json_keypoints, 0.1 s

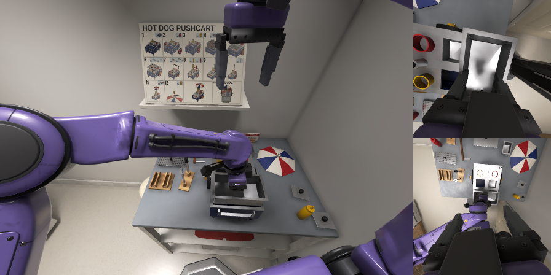R 418 -160 539, 0 0 -100, 0 -100 0, 94. L 339 -173 199, -5 -20 -98, -97 26 0, 61. Base. Head -12 43. Camera 131 -17 655, 71 -15 -68, -21 -98 0
{"right": {"points": [417.9, -160.2, 659.4, 417.9, -103.3, 539.4, 417.9, -217.3, 539.5]}, "left": {"points": [345.8, -148.7, 316.5, 300.3, -162.4, 199.1, 378.4, -183.5, 199.1]}, "base": [0.0, 0.0, 0.000], "head": [-0.209, 0.751]}

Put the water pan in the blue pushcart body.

{"right": {"points": [417.8, -160.9, 659.4, 417.8, -103.9, 539.4, 417.8, -217.9, 539.4]}, "left": {"points": [345.7, -149.9, 310.3, 296.0, -162.4, 193.0, 382.5, -185.8, 193.0]}}
